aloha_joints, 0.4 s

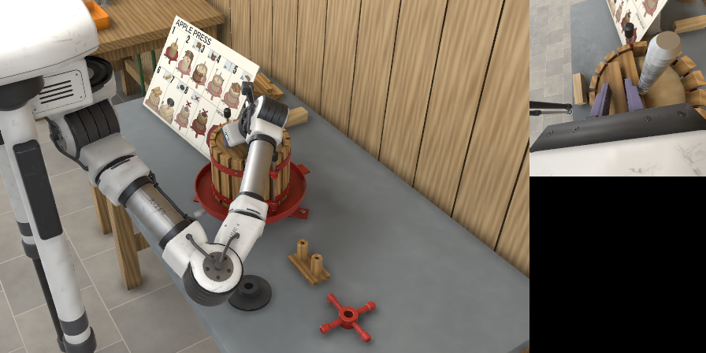R joints 80 62 -86 132 -80 75 -41, 592 80 220, 2 72 -69, 100 -1 2, 26. Torso joints 685. Base. Camera 11 -989 1048, 42 67 -61, 85 -53 0
[1.390, 1.076, -1.500, 2.296, -1.403, 1.314, -0.716, 0.24, 0.685, 0.000, 0.000, 0.000]

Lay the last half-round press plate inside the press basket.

[1.386, 1.082, -1.490, 2.301, -1.398, 1.315, -0.707, 0.29, 0.685, 0.000, 0.000, 0.000]
